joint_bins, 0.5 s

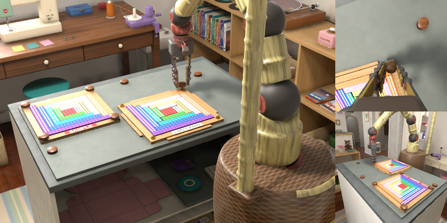R joints 14 23 23 88 0 46 13, 615 -147 65, 0 0 -100, -45 -89 0, 34. Torso joints 213. Base. Camera -697 990 920, 68 -54 -50, -64 -77 -3

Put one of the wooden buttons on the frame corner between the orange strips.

128 130 130 128 128 124 128 46 128 128 128 128
